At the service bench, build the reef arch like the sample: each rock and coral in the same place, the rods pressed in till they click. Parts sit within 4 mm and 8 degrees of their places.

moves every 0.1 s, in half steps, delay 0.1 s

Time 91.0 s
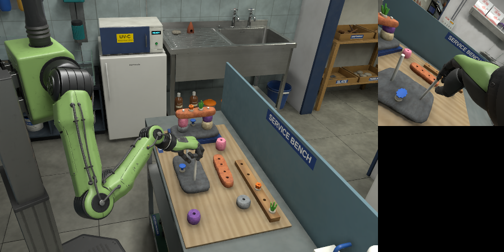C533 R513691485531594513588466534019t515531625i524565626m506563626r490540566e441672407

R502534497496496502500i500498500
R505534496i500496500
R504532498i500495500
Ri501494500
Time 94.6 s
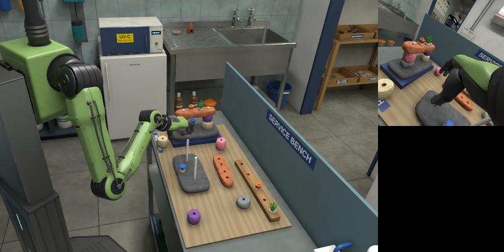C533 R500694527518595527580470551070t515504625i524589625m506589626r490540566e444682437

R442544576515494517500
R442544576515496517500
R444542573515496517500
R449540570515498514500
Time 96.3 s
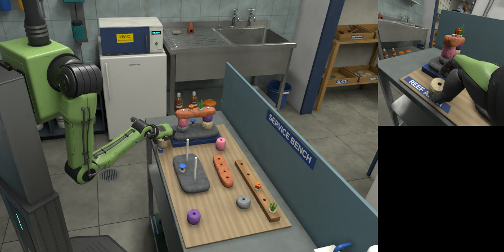C533 R480718553500590543583476550056t515510625i524581625m506581626r490540566e414689462

R498516499t500499500i500495500m500495500
Ri500495500m500494500
Ri500501500m500494500
Rt500501500i500499500m500499500
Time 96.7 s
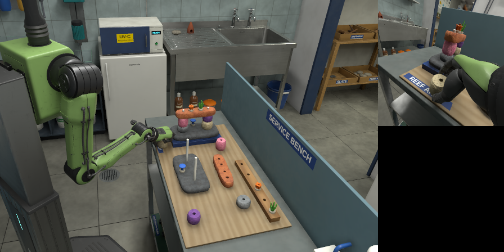C533 R480720553500590543583476550052t515509625i524577625m506575626r490540566e413689462

Rt501513499i499495499m500496498r500501498
Rt501525497i499489499m500491497r500500497
Rt502530494i499486497m499487495r500500497
Rr500500497
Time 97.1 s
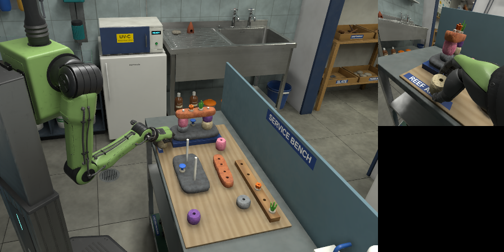C533 R480720552500590543583476550048t515513624i524576625m506575625r490540564e413689462

Rt502530494i499484497m500484495r500500497
R500496500r500500497
R501478498r500500497
R505452496
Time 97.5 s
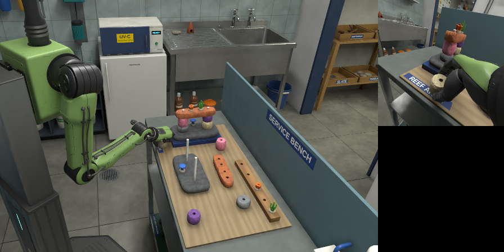C533 R480719552500590543583476550048t515512625i524575625m507575625r490540560e414689462

R515426487501502498500m499485496r500501497
R527412475500506500500
R542416462500512500500
R553424450500516500500r499501499
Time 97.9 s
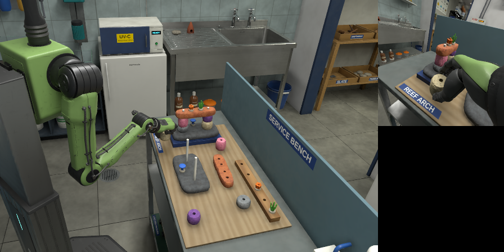C533 R485702548502590543585476547047t515512625i525575625m507575625r490541557e421689460

R560432445500520500500
R562434442500522500500
R563436440500526500500t503531493i498485497r500501499
R563438440500528500500
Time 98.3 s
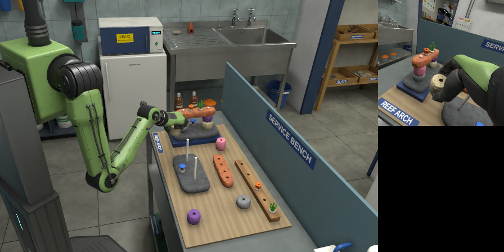C533 R498688536508590543592476532047t515512625i524575625m507575625r489542556e441686449

R562440442500530500500
R557444448500530500500
R543458460498524499500
R528476473498516499500
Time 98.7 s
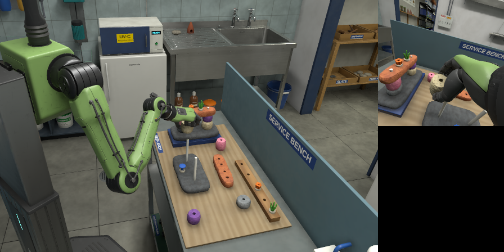C533 R510677525517590540596476513047t515513624i524575625m506575625r490543556e458679441

R513490487
R505494496
hold
R500500500500500500500
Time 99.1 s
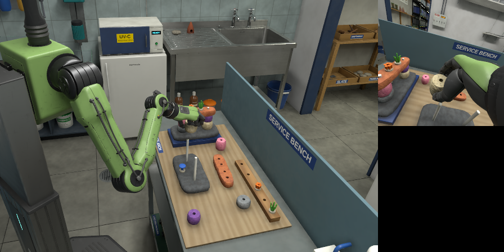C533 R512676523518590539596476510047t515513624i524575625m506575625r490543556e461678440

hold
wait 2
R491512488
R484526475500496500500
R483532472500494500500
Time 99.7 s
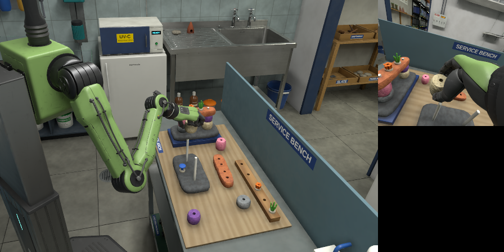C533 R511678522518590539597476511047t515513624i524575625m506575625r490543556e460676434

R487530480500494500500
R493530490500494500500
R497530498500494500500
R499536502500492500500
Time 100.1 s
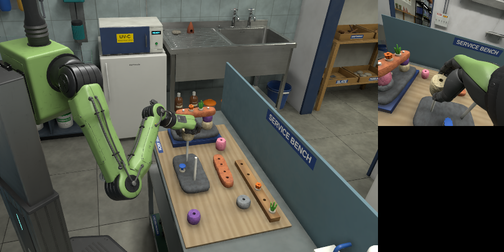C533 R509684518516590540596476515047t515513624i524575625m506575625r490543556e458673426

R500544500500490500500t504531494i498485497
R500556500500490500500
R500566500500488500500
R500570500500488500500
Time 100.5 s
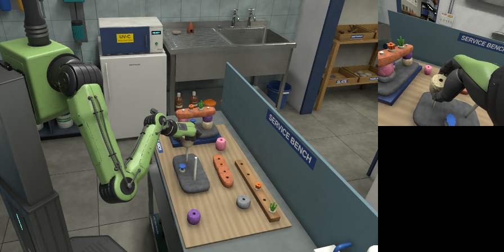C533 R509695518513590541595476522048t515512625i524575625m506574625r490543556e453674424

R500570500500490500500
R500564500500492500500
R500554500500494500500
R500540500500496500500
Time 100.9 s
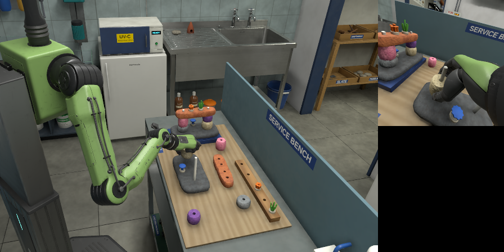C533 R509709518511590542593476528048t516512625i524575625m506574625r490543556e447676424

R500526500
R500512500
hold
R500502500500500500500
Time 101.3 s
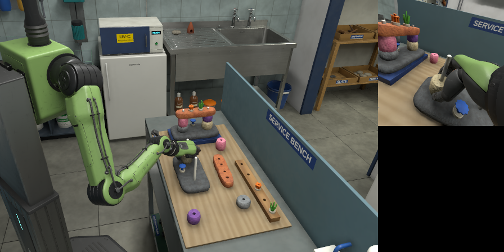C533 R509714518510590542592476530047t516513625i524575625m506574625r490543556e446677425

hold
Rt501523496i499488498m500489497
Rt500508499i499496499m500496499
Rt500499500i500501500m500501500
R502500501t500498500i500502500m500502500
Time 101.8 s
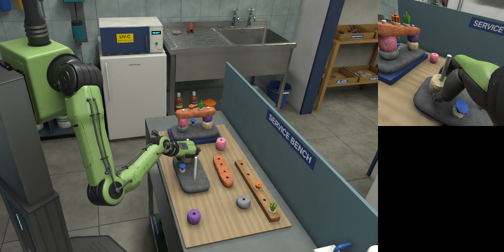C533 R509714518510590543592476530050t516511624i524577625m506576625r490543556e446676424

R502494501t500497500i500503500m500503500
R500476500500502500500t500496500i500504500m500504500
R504456498500506500500t500491500i500511500m500512500r500498504
R521446483499512502500t499494500r500497506
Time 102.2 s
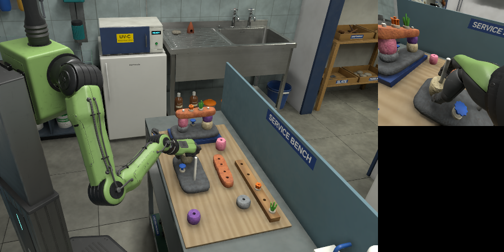C533 R509709518511590542593476528061t516506625i524583625m506582626r490542557e448675424

R543446467499520502500t499498500r501498507
R563462457499528504500r500500506
R576478460499532504500
R581488489500532503500
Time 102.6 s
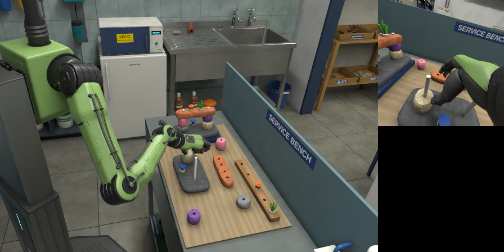C533 R521701510516591539597478511070t515504625i524589625m506589625r490540565e461667419

R580488523500530503500r500500501
R573492553499520504500
R563500563499510504500
R540514546499500502500
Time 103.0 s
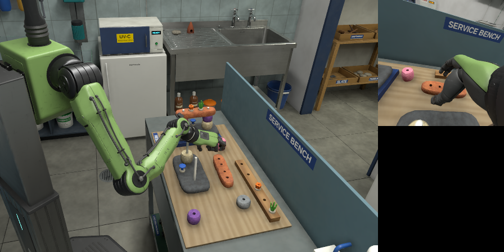C533 R536700518519591537598482496070t515504625i524589625m506589625r490540565e464675438

R518526519500496500500
R504520501
hold
hold
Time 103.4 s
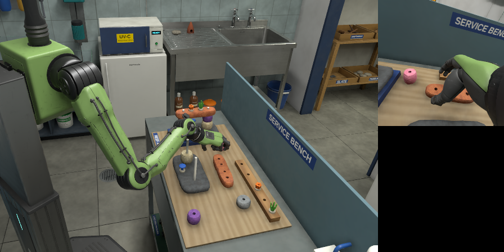C533 R538704521518591537598482498070t515504625i524589625m506589625r490540566e464676442

hold
B500500499
R500500500 B500500491
B500500475
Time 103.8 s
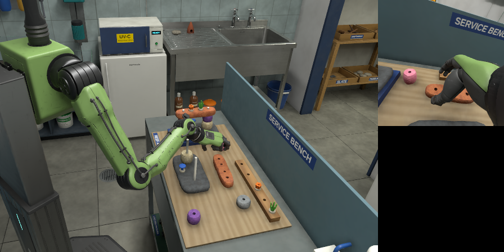C533 R539704520518591537598482497070t515504625i524589625m506589625r490540566e464676441

R500500497 B500500456
B500500442
B500500435
R500500497 B500500433
